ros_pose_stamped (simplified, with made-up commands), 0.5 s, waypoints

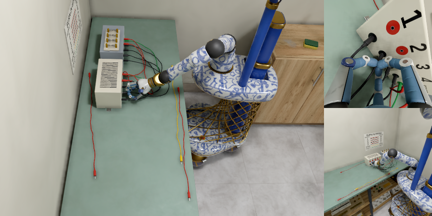R 609 273 43, 85 8 -52, 35 -83 43, 1, tips 0 -9 133, 5 3 129, -8 6 134. Base. Camera 439 1527 1397, -2 -65 -76, -100 -6 7
pose: {position: {x: 0.6086, y: 0.2735, z: 0.0427}, orientation: {x: 0.831, y: 0.269, z: 0.477, w: 0.103}}
gripper: {position: 0.0007}
thumb: {thumb_x: 0.0000, thumb_y: -0.0092, thumb_z: 0.1332}
index: {index_x: 0.0047, index_y: 0.0029, index_z: 0.1293}
middle: {middle_x: -0.0082, middle_y: 0.0063, middle_z: 0.1339}
base: {forward: 0.0000, left: 0.0000, turn_left: 0.000}

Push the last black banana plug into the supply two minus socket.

pose: {position: {x: 0.6135, y: 0.2730, z: 0.0435}, orientation: {x: 0.829, y: 0.267, z: 0.480, w: 0.103}}
gripper: {position: 0.0044}
thumb: {thumb_x: 0.0000, thumb_y: 0.0072, thumb_z: 0.1213}
index: {index_x: -0.0082, index_y: -0.0046, index_z: 0.1172}
middle: {middle_x: 0.0125, middle_y: -0.0074, middle_z: 0.1139}
base: {forward: 0.0004, left: 0.0001, turn_left: -0.001}
